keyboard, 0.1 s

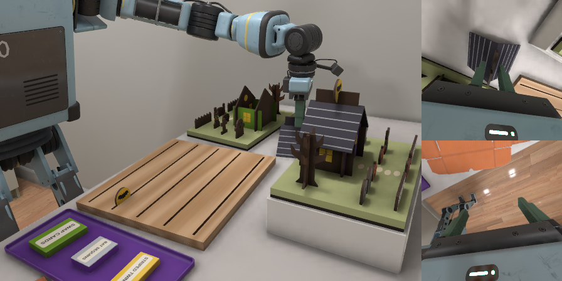R -647 178 352, 0 100 0, -67 0 -74, 110. L 218 355 931, 0 100 0, -33 0 -94, 28. Base. Camera 1235, -2 40 92, 100 5 0

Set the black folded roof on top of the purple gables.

L> x28
